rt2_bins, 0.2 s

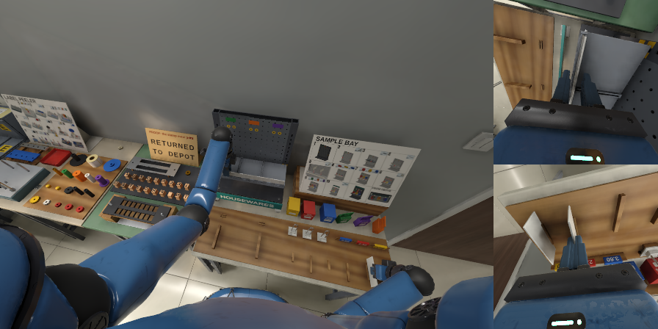R 286 -502 54, 26 -3 -97, 13 99 0, 2. L 623 138 216, 1 0 -100, 99 -13 1, 24. Base. Camera 106 6 925, 62 5 -78, 8 -100 0

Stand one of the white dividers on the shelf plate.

0 134 133 149 130 130 130 254 125 134 147 126 128 135 190 128 128 128
